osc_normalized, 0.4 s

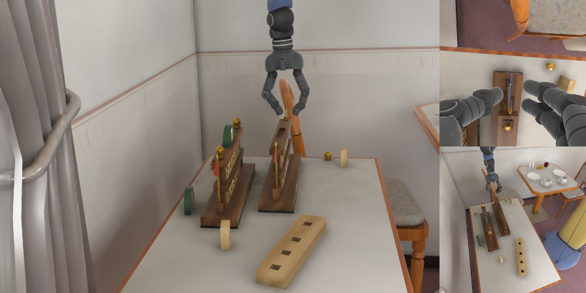R 604 -676 172, -7 2 -100, -95 29 7, 27, tips 0 -25 176, 15 24 178, -15 24 178. Base. Camera 978 855 541, -10 -95 -29, -99 12 -5

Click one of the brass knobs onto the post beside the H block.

[-0.304, 0.024, 0.152, -0.006, -0.022, 0.243, 0.65, 0.000, 0.000, 0.000, 0.000, 0.000, 0.000, 0.000, 0.000, 0.000, 0.000, 0.000, 0.000]
